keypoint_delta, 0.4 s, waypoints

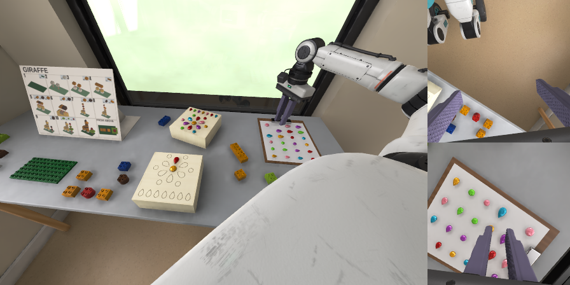R 288 375 498, -1 100 -1, -34 0 94, 23. L -397 173 -38, 0 100 0, -80 0 -61, 128. Base. Head -37 46. Camera 472, 0 72 70, 100 0 0

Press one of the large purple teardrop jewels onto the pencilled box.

R633548560484500501523499505 L500500500 B500500500 E501500
